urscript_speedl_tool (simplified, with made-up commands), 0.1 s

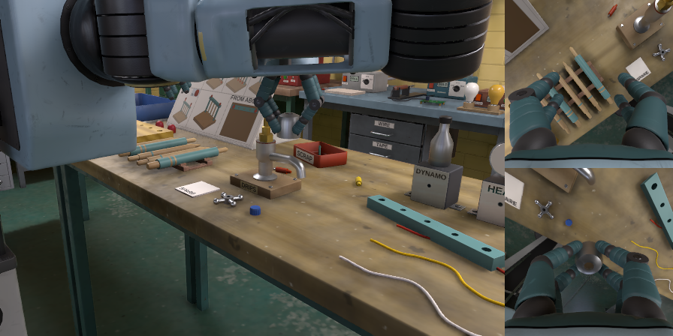R 60 140 687, 0 100 1, 96 0 -27, 16, tips 19 -16 130, 19 16 130, -19 17 130, -19 -16 130. L -171 125 1019, 41 91 4, 9 0 -100, 81, tips 18 48 131, 19 -48 131, -19 -48 131, -19 48 131. Base. Camera 1174, 0 30 95, 100 -1 0

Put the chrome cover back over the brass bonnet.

right: speedl(in_tool([0.215, -0.092, -0.041, 0.00, 0.02, -0.29]), a=5)
right: rq_move(252)
right: set_thumb([0.000, 0.000, 0.000])
right: set_index([0.000, 0.000, 0.000])
right: set_middle([0.000, 0.000, 0.000])
right: set_ring([0.000, 0.000, 0.000])
left: speedl(in_tool([0.000, -0.001, 0.004, 0.00, 0.00, 0.00]), a=5)
left: rq_move(70)
left: set_thumb([0.000, 0.000, 0.000])
left: set_index([0.000, 0.000, 0.000])
left: set_middle([0.000, 0.000, 0.000])
left: set_ring([0.000, 0.000, 0.000])
set_base([0.000, 0.000, 0.00])
